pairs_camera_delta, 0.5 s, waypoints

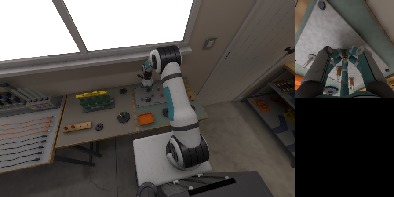R -2 -88 1054, 0 56 83, 100 0 0, 22, tips 0 -18 146, 17 -5 145, 11 16 146, -11 16 146, -17 -5 146. Base. Head -12 56. Camera 854, 0 -56 -83

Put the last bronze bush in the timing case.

position x=+0 y=-11 z=-16 rotation rx=+3.2 ry=-0.3 rz=+0.2 grip=+4 thumb thumb_x=+0 thumb_y=-3 thumb_z=+0 index index_x=+3 index_y=-1 index_z=+1 middle middle_x=+1 middle_y=+1 middle_z=+1 ring ring_x=-1 ring_y=+1 ring_z=+0 little little_x=-3 little_y=-1 little_z=+1 | head pan=-0.1 tilt=+0.0
